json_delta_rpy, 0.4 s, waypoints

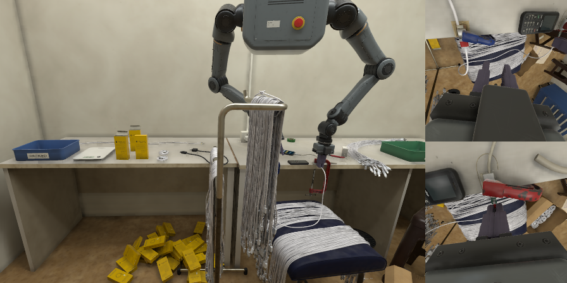R 120 -288 14, 1 2 -100, 25 -97 -1, 4. L 54 -54 83, 3 -37 -93, 7 -92 37, 26. Base. Camera -1056 91 440, 95 19 -27, 20 -98 2

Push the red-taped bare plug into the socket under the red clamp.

{"right": {"position": {"x": 2.7, "y": 2.7, "z": 0.0}, "rotation": {"roll": 0.5, "pitch": -0.2, "yaw": 0.0}, "grip": 0.00}, "left": {"position": {"x": -0.1, "y": -0.1, "z": 0.0}}}
